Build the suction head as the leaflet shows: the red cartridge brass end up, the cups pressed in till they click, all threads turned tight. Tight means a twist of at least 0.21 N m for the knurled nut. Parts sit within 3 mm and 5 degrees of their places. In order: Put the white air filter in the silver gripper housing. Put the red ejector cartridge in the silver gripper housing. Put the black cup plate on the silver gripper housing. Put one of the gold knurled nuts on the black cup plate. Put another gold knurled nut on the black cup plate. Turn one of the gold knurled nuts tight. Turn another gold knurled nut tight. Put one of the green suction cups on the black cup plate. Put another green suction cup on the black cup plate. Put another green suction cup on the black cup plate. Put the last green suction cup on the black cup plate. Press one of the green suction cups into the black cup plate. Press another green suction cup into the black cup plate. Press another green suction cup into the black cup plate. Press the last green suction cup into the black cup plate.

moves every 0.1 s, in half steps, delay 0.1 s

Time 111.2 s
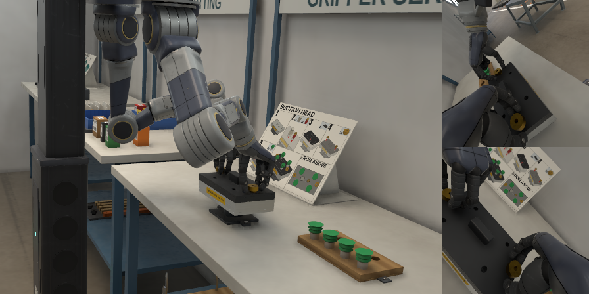C512 R527598594500600499568501573037t515521625i524573626m506574626r490541562l479539556e495548499 L506597638500600500454501589038t515479624i524427625m506426626r490459562l478460556e429574659

R501496501503424500500l500500502 L500500503501426501500r500501503l500500502
R504496502503452500500r500500502 L499500501500450500500r500500502
R501498501501470499500l500500501 L497500500501468499500r500500502
R496498501500474500500l501500501 L496500501501476499500l501500501
R496498498500474500500r500499501 L497498500500476500500
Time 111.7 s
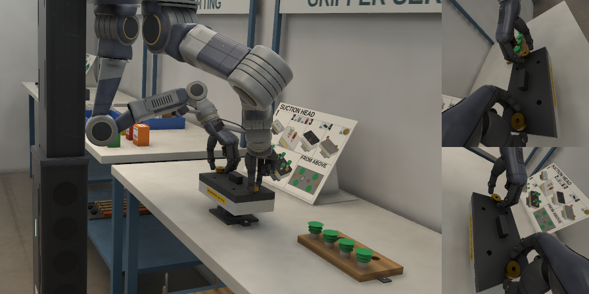C512 R528597595500600500521500598037t515521625i523573626m506574626r490541565l478540558e518518496 L506597639500600500415500553038t515480624i524427625m506427626r490460566l478460558e416574639

R497500500500474500500 L497498500500476500500
R496500501501474501500 L497500500500476500500
R501500501500476500500e539442543 L497500500500476500500e493496490
R504500499499476499500e484532482 L497500500501474499500
R497498500500464500500e459582459 L497498500501464499500
